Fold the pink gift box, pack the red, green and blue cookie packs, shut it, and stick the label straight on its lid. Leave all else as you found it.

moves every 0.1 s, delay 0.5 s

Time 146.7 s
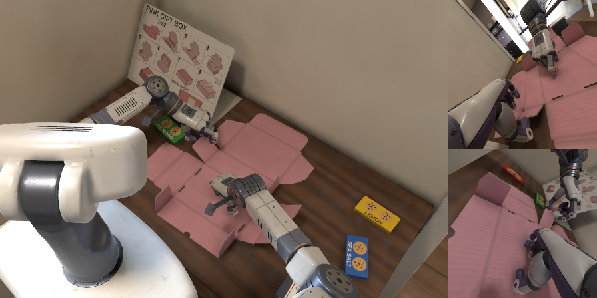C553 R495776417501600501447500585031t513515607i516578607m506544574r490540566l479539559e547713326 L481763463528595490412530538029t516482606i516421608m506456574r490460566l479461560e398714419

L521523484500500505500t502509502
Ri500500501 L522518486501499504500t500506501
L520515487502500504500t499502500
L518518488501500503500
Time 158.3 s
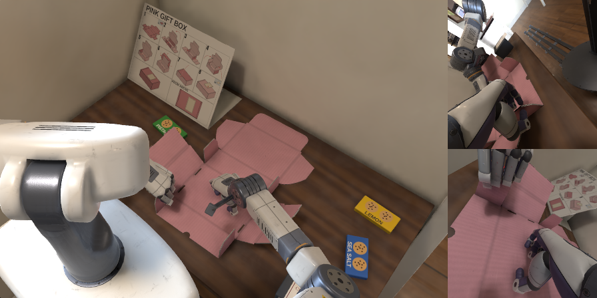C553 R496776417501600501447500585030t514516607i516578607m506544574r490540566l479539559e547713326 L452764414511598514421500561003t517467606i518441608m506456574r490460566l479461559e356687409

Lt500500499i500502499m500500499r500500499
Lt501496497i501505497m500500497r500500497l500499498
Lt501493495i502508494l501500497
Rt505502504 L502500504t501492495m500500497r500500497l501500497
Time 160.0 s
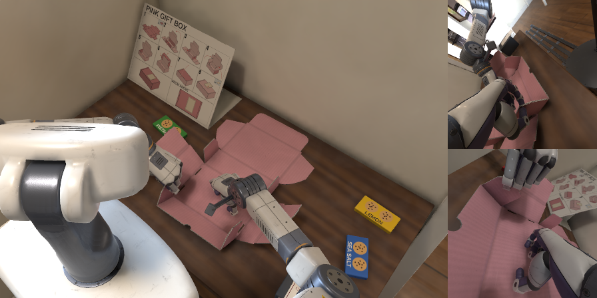C553 R496776417501600501448500585030t513516607i516578607m506544574r490540566l479539559e547713326 L459759422511598514420500561000t518462606i521449608m506456565r491459557l479460552e361694410

L510515515494501505500
L508514512494500505500
L505510509495500504500
L503507506
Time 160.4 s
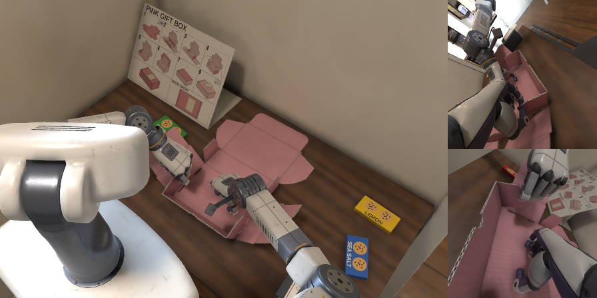C553 R496776417501600501448500585030t513516607i516578607m506544574r490540566l479539559e547713326 L464761429510599514420500561000t518462606i521449607m506456563r490459557l478459551e368702412

hold
hold
hold
Rt505501504 Lt501495498i500504498
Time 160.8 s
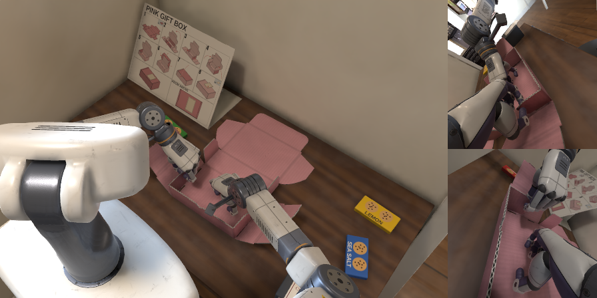C553 R496776417501600501448500585030t513516607i516578607m506544574r490540566l479539559e547713326 L469766434505600506421500561000t518462606i521449607m506455562r490457556l478458551e377708414

Lt501500500i500501500
Lt500502500i500498500
Lt500504500i500496500
Lt499508501i499489500m500501503r500501502l500501501
Lt499506500i498490500m500501506r500503503l501503503
Ri500502501 Lt499502500r500502506l500501504
Lm500500506r500501504l500501503
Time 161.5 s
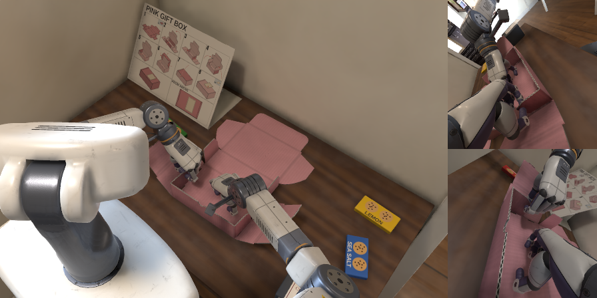C553 R496776417501600501448500585030t513516607i516578607m506544574r490540566l479539559e547713326 L469767434503600504421500561000t518463606i521449607m506455562r490457556l478458551e379709415

L500491503501500499500t499504500i498495500m500500505l501500506
L501471504503500498500t500505500m500501505r500500502
L505458511504500497500t500504500r500500502
L512458520505500496500r500500502l500500501
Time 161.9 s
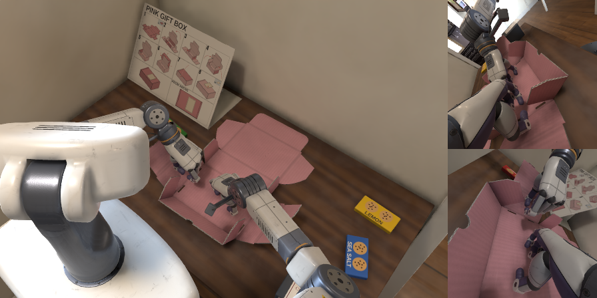C553 R496776417501600501448500585030t513516607i516578607m506544574r490540566l479539559e547713326 L469767435503600504421500561007t518470607i520439607m506456565r490458558l478460552e379709415

L521470531505500496500r500500502
L527485540505500496500r500500502
L532498545505500496500r500500502
L533504546505500496500
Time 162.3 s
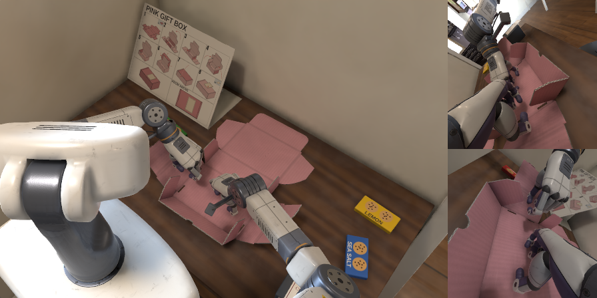C553 R496776417501600501448500585030t514516607i516578607m506544574r490540566l479539559e547713326 L469763435504600506421500561013t517473607i518434607m506456572r490460562l479461558e378707415

L530513542505500495500
L524526535505500495500
L515530523505500497500
L508521513
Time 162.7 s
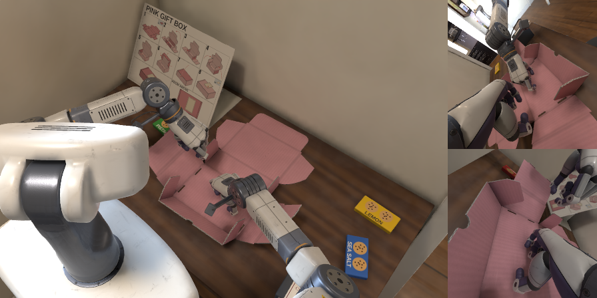C553 R496776417501600501448500585030t513516607i516578607m506544574r490540566l479539559e547713326 L476749445510599513421500561014t517474607i517433607m506457574r490460565l479461559e383705420

Rt504501504
hold
hold
hold
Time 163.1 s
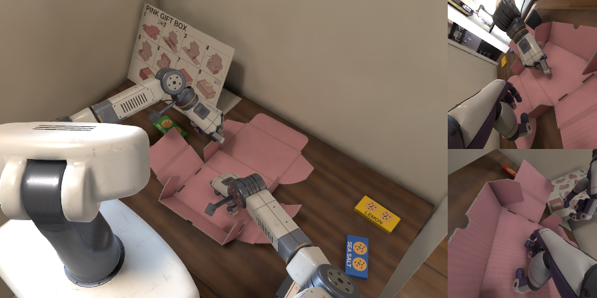C553 R496776417501600501448500585030t513516607i516578607m506544574r490540566l479539559e547713326 L487753460515597519421500561014t517474607i517433607m506457574r490460566l479461559e397709422

hold
L500503502
hold
hold
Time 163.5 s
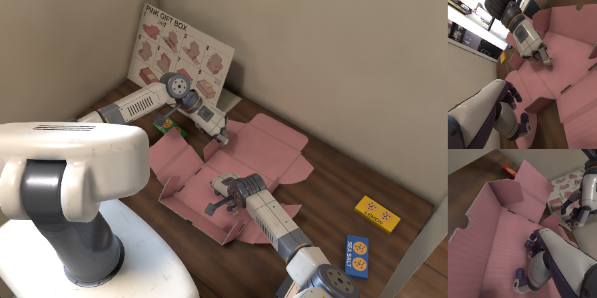C553 R496776417501600501448500585030t513516607i516578607m506544574r490540566l479539559e547713326 L489758463516596522421499561014t517474607i517433607m506457574r490460566l479461559e400710422

hold
L501511503t500498500i500501500
L501518503t500496499i500504499m500500499r500500498l500500499
L501520503t500495500i500505500m500500501r500501500l500500501
Rt505501504i500501501 L501514503i500504500r500500501l500500501
L501508503i500503500r500500501
Lt500498500i500502500
Lt500500499i500501500
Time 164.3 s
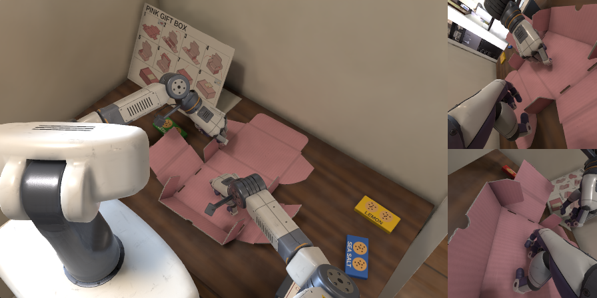C553 R496776417501600501448500585030t513516607i516578607m506544574r490540566l479539559e547713326 L489758463516596522421499561014t517474607i517433607m506457574r490460566l479461559e400711422

Lt500499499i500503499m500500499r500500499l500500499
Lt500498500i500504500m500499500r499500500
Lt500496501i500504501r500500501
Li500504501r500500501l501500500
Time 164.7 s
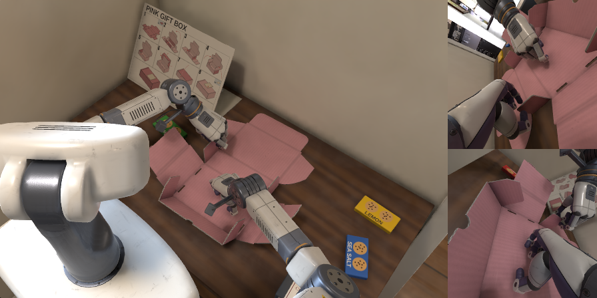C553 R496776417501600501448500585030t513516607i516578607m506544574r490540566l479539559e547713326 L489763463516596522421499561007t517469607i518437607m506457574r490460566l479461560e401712421

Lt500497500i500505500
Lt500498500i501505500
Lt500498500i501505500
Lt500497500
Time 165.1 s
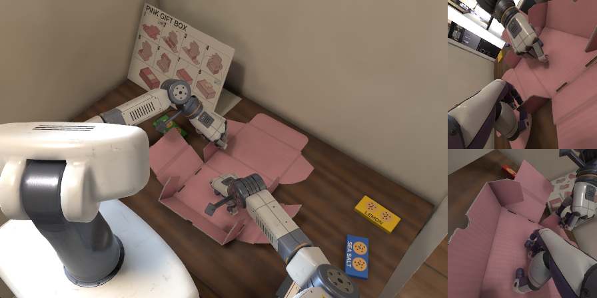C553 R496776417501600501448500585030t513516607i516578607m506544574r490540566l479539559e547713326 L489764463516596522421499561003t517467606i518441607m507457574r490460566l478461559e401712421

Lt500500499i500502499
Lt501497497i501504497m500500498r500500498l500500499
Lt501493495i501507495m500500497r500500497l500500497
Lt501492495i501508495m500500497r500500497
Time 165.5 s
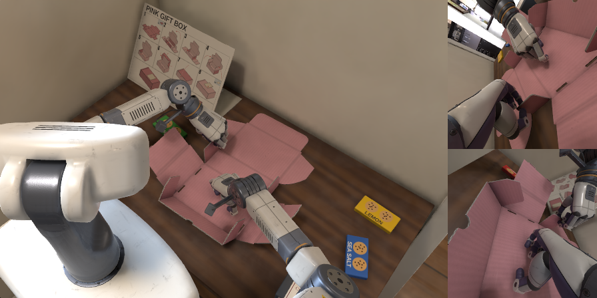C553 R496776417501600501448500585030t513516607i516578607m506544574r490540566l479539559e547713326 L489763463516596522421499561000t517463607i519446608m507456574r490460567l479461559e401712421

L500502502t501491496i502509495m500500497r500500497l501500497
L498500500m500500497r500500497
L496498497m500500497r500500497l500499498
Rt505500504 L493496494t501491495i502509494m500500497r500500497l500500498
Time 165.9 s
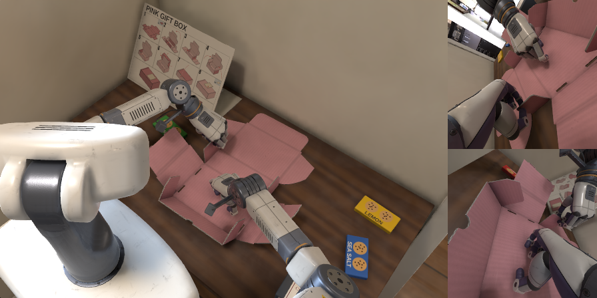C553 R496776417501600501448500585030t513516607i516578607m506544574r490540566l479539559e547713326 L489764463516596522421499561000t518463606i519448608m507456573r490460566l479461559e401712421

L492495491499500500500
L489495487m500500497r500499497l500499498
L487495484
L485497480m500500497l500499498
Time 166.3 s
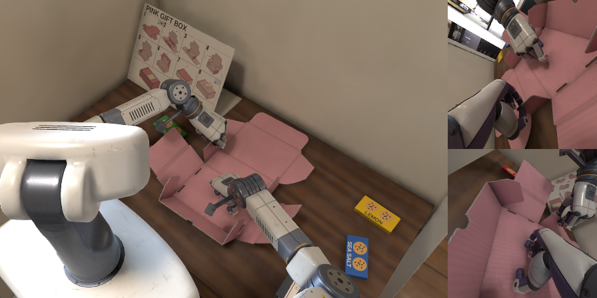C553 R496776417501600501448500585030t513516607i516578607m506544574r490540566l479539559e547713326 L489763462516596522421499561000t518462606i519448608m507456569r490460562l479460555e401712421

L483500479m500500497r500499498
Ri499501501 L483505478
L483509478
L484513479501500499500m500499500r499498499l500499500
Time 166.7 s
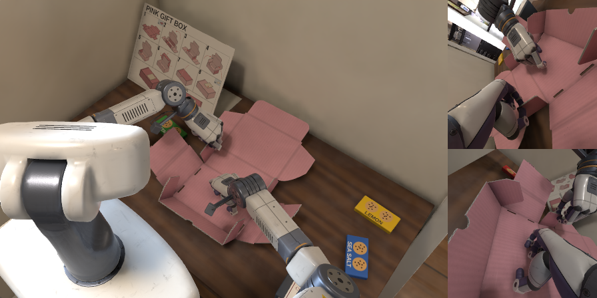C553 R495776417501600501447500585030t513516607i516578607m506544574r490540566l479539559e547713326 L486760458517596522421500561000t517462606i519448608m507456566r490460558l479459553e395712420

L486516481503500498500
L488518485505500495500
L490518488508500493500
L492516491509500492500
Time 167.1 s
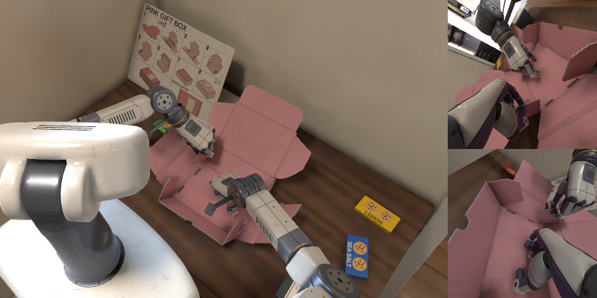C553 R495776417501600501447500585030t513516607i516578607m506544574r490540566l479539559e547713327 L480759450517596522421500561000t517462606i519448608m507456563r490459556l478459551e386710417

L494514494509500493500e481497488
L497510498506501495500
hold
hold
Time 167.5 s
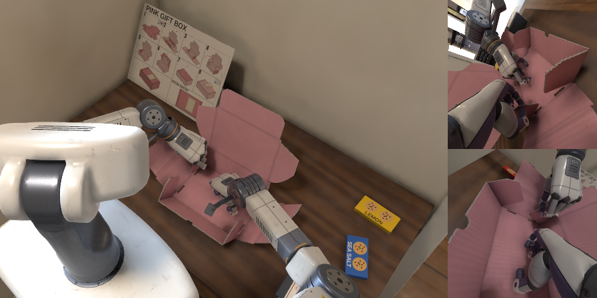C553 R495776417501600501447500585030t513516607i516578607m506544574r490540566l479539559e547713327 L476763444520594526421500561000t517462606i519448608m507455563r490457556l478458551e377710413

hold
R501501496502500499500t504504501i501495501
R503483495506500496500t503504499
R505465493509500494500i501496500
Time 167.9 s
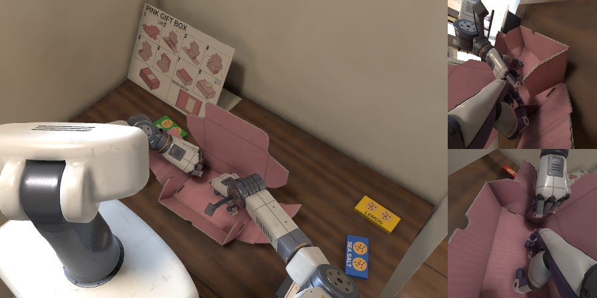C553 R495776417501600501447500585030t513516607i516578607m506544574r490540566l479539559e547713327 L474766441529588537421500561000t517462606i519448608m507455563r490457556l478458551e370709408

R506452490510500494500i500495499
R507454480510499493500t500503499
R509461472509499493500e525491475
R512471464509499493500t501503500i500499500
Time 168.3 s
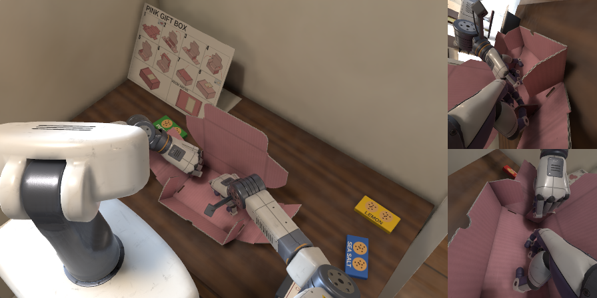C553 R496776416503600501447500585027t515518608i516576608m506544574r490540566l479539559e547713326 L474766441529588537421500561000t517462606i519448608m507455563r490457556l478458551e370709408

R515480459509500493500t500501500i500496499
R519493456509500493500t501509498i502489496m500500497r500500498l500501498
R521502459508499493500t500502500i500498500m500500499r499500500l500501500
R516505473t500499501i499504502m500500501r500500501l500500501
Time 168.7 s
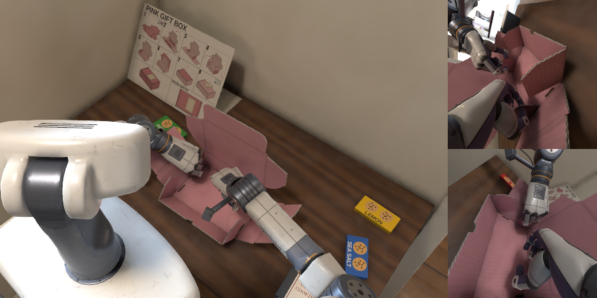C553 R498759411511598515446493584021t516521606i517571608m506544574r490540566l479539559e555711320 L474767441529588537421500561000t517462606i519448608m507455563r490457556l478458551e370709408

R507503489i499507502
R501501499500500500500 L500503500
hold
hold
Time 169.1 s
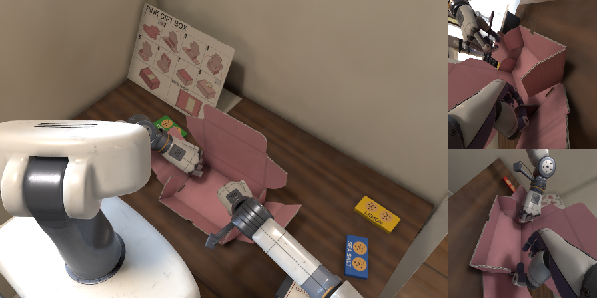C553 R505752396520594527445488583012t517527605i518563605m506544573r490540565l479539558e563710305 L474766441529588537421500561000t517462606i519448608m507455563r490457556l478458551e370709408

hold
R499509500500501500500t500501500i500499500 L501502500
R497516500t500504499i500497499m500500498r500500499l500500499 L501502501t502492497
R497519500500501500500t501505500i501495500m501500500r499500500l501500500 L501501501
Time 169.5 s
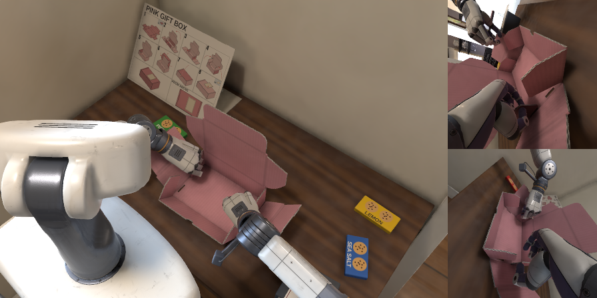C553 R508753391522593530444487582018t517524607i517570608m506544574r490540566l479539560e566710296 L474767441529588537421500561000t517462606i519448608m507455563r490457556l478458551e370709408

R499515500m500500501 L501501501
R500509500i501496501m500500501
Rt500501500i500496500
Rt500502500i500497500
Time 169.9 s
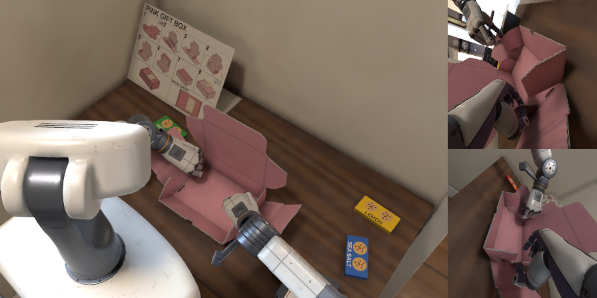C553 R508755391522593530445487582017t517524607i517570607m506544574r490540566l479539560e566711296 L474767441529588537421500561000t517462606i519448608m507455563r490457556l478458551e370709408

Rt500503500i500495500r501500500
Rt500503500i500495500
Rt500503500i500495500
Rt500503500i501495500
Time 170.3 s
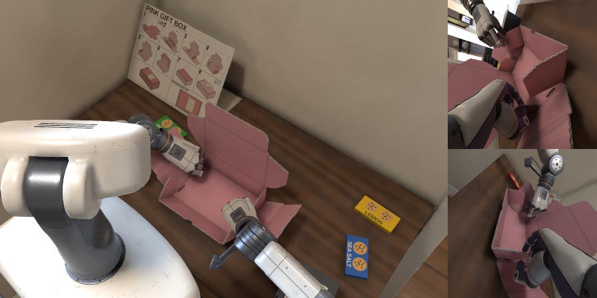C553 R507760391523593530445487583010t518529607i518564608m506543574r490540566l479539560e563714295 L474766441529588537421500561000t518462606i519448608m507455563r490457556l478458551e370709408

Rt500503500i501495500
Rt500503500i501495500
Rt500503500i500496500
Rt500501499i500498499
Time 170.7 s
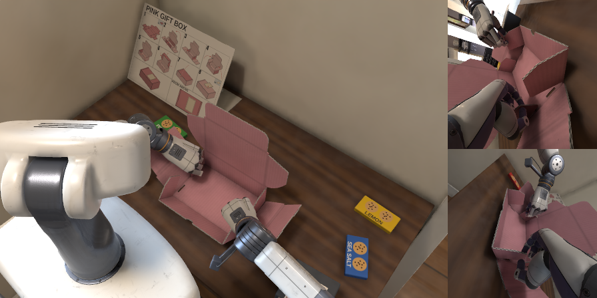C553 R507760391523593530445487583005t517532607i518560608m506543574r490540566l479539560e563714295 L474766442529588537421500561000t517462606i519448608m507455563r490457556l478458551e370709408

Rt501505497i501495497m500500497r499500498l500500498
Rt501508495i502492495r500500497l500500497
R501501501499500500500t501508495m500500497
R502501503496500503500t501509496i500491495m500500497r500500497l501500497
